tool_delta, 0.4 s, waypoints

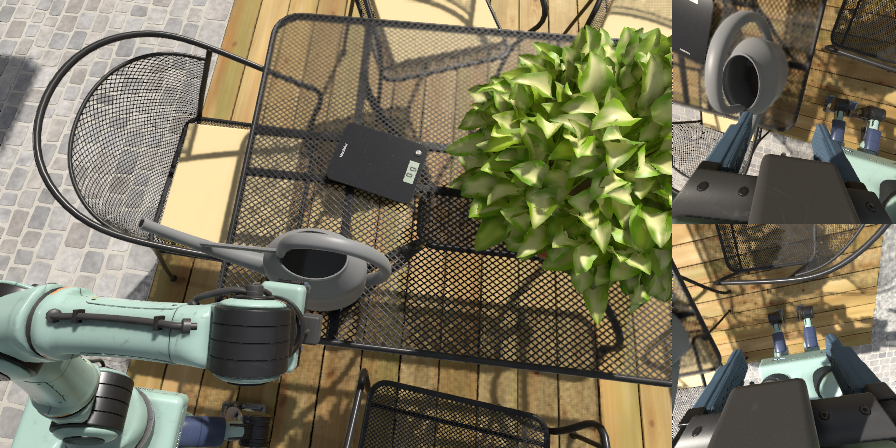R -74 593 -262, 0 100 0, -14 0 -99, 94. L -65 597 72, 6 98 19, -12 20 -97, 72. Camera 1696, -1 94 33, 100 1 0

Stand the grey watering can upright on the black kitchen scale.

R500500500 L491493533556511497500
